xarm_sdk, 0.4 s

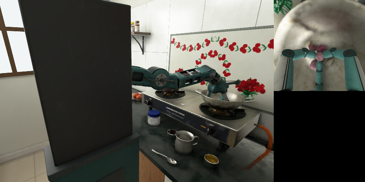R -130 -724 194, -11 -39 -92, 0 92 -39, 20, tips 0 -19 136, 16 9 136, -16 9 135. Base. Camera -458 100 503, 77 -56 -30, -59 -81 0
arm.set_servo_cartesian([-129.7, -724.2, 194.4, -157.1, -6.0, 177.5])
arm.set_gripper_position(115)
arm.move_thumb(0.0, -18.6, 135.6)
arm.move_index(15.8, 9.1, 136.3)
arm.move_middle(-15.6, 9.0, 135.2)
base.move(0.0, 0.0, 0.0)

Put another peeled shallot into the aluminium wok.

arm.set_servo_cartesian([-131.1, -725.4, 190.3, -156.9, -6.1, 177.5])
arm.set_gripper_position(29)
arm.move_thumb(0.0, -13.5, 131.6)
arm.move_index(11.9, 3.2, 133.4)
arm.move_middle(-12.7, 3.1, 133.0)
base.move(-0.1, 0.0, 0.0)
